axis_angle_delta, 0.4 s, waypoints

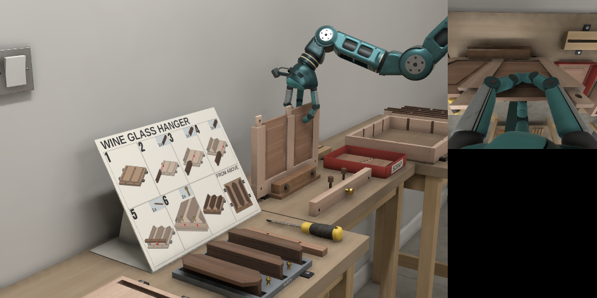R 181 536 193, 6 7 -100, 55 -83 -3, 7, tips 0 -7 151, 6 3 152, -19 11 152. Base. Camera -1587 498 574, 95 14 -26, 15 -99 -1

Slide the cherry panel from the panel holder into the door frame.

position: 0.0 0.0 -0.9; rotation: -0.12 0.98 -0.13 0.4; gripper: 0.0; thumb: 0.0 1.0 -0.6; index: -1.4 -0.8 -1.0; middle: 1.6 -0.9 -0.8
base: 0.0 0.0 -0.1
